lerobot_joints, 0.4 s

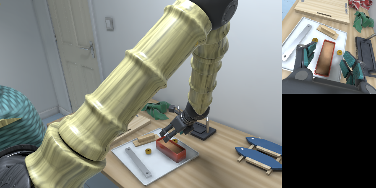R joints 135 18 15 113 42 -25 59, 703 -73 125, 11 63 -77, 99 -17 0, 82. Torso joints 559. Base. Camera -14 -638 730, 64 66 -41, 69 -72 -9
{"j1.pos": 135.1, "j2.pos": 18.5, "j3.pos": 14.7, "j4.pos": 113.3, "j5.pos": 41.5, "j6.pos": -24.6, "j7.pos": 58.5, "grip.pos": 73, "t1.pos": 558.8, "forward.pos": 0.0, "left.pos": 0.0, "turn_left.pos": 0.0}

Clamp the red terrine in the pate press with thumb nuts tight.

{"j1.pos": 131.8, "j2.pos": 18.3, "j3.pos": 17.0, "j4.pos": 112.5, "j5.pos": 42.4, "j6.pos": -22.0, "j7.pos": 57.4, "grip.pos": 73, "t1.pos": 558.7, "forward.pos": 0.2, "left.pos": 0.0, "turn_left.pos": 0.0}
